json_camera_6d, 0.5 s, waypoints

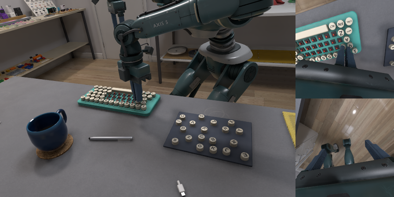R -136 -333 950, 10 85 52, -41 -44 80, 110. L -33 -6 660, 11 85 52, 63 35 -70, 5. Base. Camera 385, -10 -85 -52
{"right": {"position": [-0.136, -0.333, 0.950], "rotation": [-0.906, 0.297, -0.303, -0.411, -0.440, 0.798], "gripper": 0.110}, "left": {"position": [-0.033, -0.006, 0.660], "rotation": [0.772, -0.402, 0.492, 0.626, 0.346, -0.699], "gripper": 0.005}, "base": [0.000, 0.000, 0.000]}

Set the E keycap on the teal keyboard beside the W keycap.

{"right": {"position": [-0.135, -0.333, 0.950], "rotation": [-0.906, 0.297, -0.303, -0.411, -0.440, 0.798], "gripper": 0.110}, "left": {"position": [0.093, 0.036, 0.540], "rotation": [0.390, -0.516, 0.763, 0.915, 0.124, -0.384], "gripper": 0.023}, "base": [0.000, 0.000, 0.000]}
